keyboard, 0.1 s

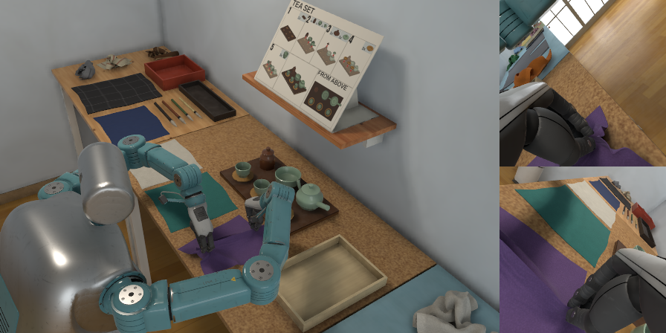R 25 1051 1127, -1 100 1, -52 -1 85, 0, tips 16 35 123, 21 47 124, 5 46 122. L -132 1051 1027, 1 100 -2, -52 2 85, 0, tips 14 -43 122, 19 -56 125, 4 -54 124. Base. Camera 1098, 1 59 81, 100 -1 0

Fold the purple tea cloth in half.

R> a1 f2 L> f2
